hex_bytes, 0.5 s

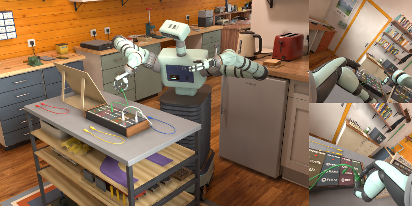R -211 593 1779, 0 99 -10, -99 -1 -11, 2, tips 15 27 90, 16 47 92, 6 38 53. L 189 447 1738, -91 17 38, 36 -13 92, 81, tips 13 10 103, 18 -89 104, 3 -89 105. Base. Camera 748, -1 35 94, 100 4 0

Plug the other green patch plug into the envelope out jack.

BD293E743816C8F7D2FFF800800800800800800800800800800800800800800800000800800800800800800800800800800800800
